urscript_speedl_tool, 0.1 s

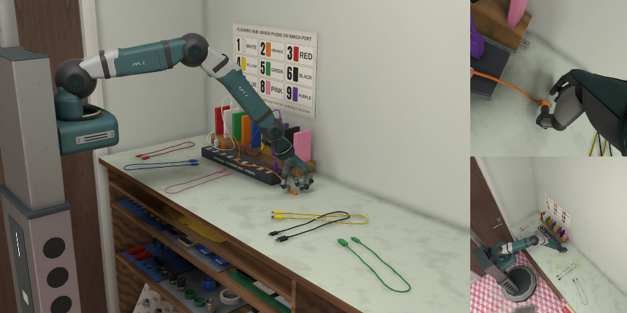R 187 722 1791, -15 99 -4, 96 16 23, 16, tips 18 27 107, 17 72 107, 6 43 73. Base. Camera 732, 0 32 95, 100 1 0

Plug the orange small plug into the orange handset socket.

speedl(in_tool([0.000, -0.003, -0.079, -0.39, 0.02, -0.01]), a=5)
rq_move(219)
set_thumb([0.000, 0.000, 0.000])
set_index([0.000, 0.000, 0.000])
set_middle([0.000, 0.000, 0.000])
set_base([0.000, 0.000, 0.00])
